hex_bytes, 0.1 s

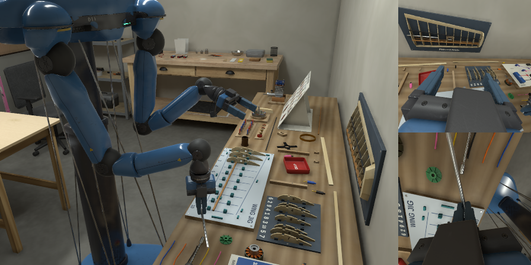R -6 680 914, 1 100 -1, -99 1 -10, 7. L 186 442 1227, 78 34 -52, -55 0 -83, 94. Base. Camera 752, -1 40 92, 100 2 0

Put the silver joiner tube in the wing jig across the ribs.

7E38027E380A80C669FFF800800800800800800000800800800
